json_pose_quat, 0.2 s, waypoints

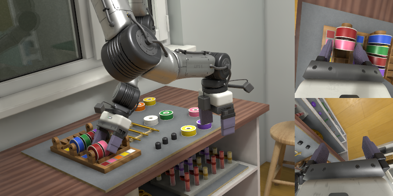R 329 -118 147, 0 0 -100, 64 -77 1, 94. L -28 -84 62, -33 -55 -77, -86 51 0, 60. Camera 453 -1286 628, -25 92 -31, 97 23 -10
{"right": {"position": [0.329, -0.118, 0.147], "rotation": [0.003, 0.941, 0.339, 0.001], "gripper": 0.094}, "left": {"position": [-0.028, -0.084, 0.062], "rotation": [0.297, 0.464, -0.818, 0.167], "gripper": 0.060}}

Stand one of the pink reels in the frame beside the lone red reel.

{"left": {"position": [-0.027, -0.083, 0.064], "gripper": 0.068}}
